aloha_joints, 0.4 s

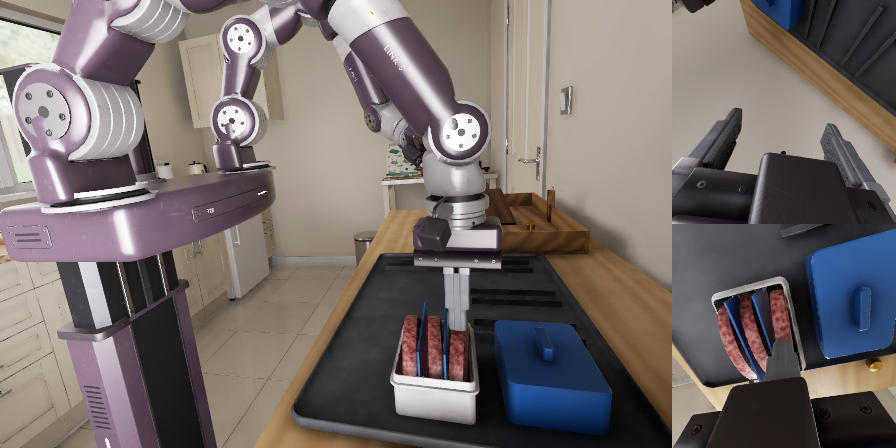R joints -8 38 34 74 0 34 -76, 495 -123 103, -1 0 -100, 100 -10 -1, 0. L joints 13 15 36 109 120 48 63, 524 147 261, 70 -50 -51, 13 80 -59, 94. Torso joints 828. Base. Camera 477 -554 330, -28 94 -22, 96 26 -10
[0.221, 0.264, 0.632, 1.895, 2.095, 0.829, 1.107, 1.00, -0.148, 0.666, 0.594, 1.289, 0.003, 0.597, -1.328, 0.00, 0.828, 0.000, 0.000, 0.000]

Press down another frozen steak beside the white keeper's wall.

[0.221, 0.262, 0.632, 1.897, 2.095, 0.830, 1.107, 1.00, -0.145, 0.633, 0.599, 1.316, 0.003, 0.599, -1.314, 0.00, 0.828, 0.000, 0.000, 0.000]
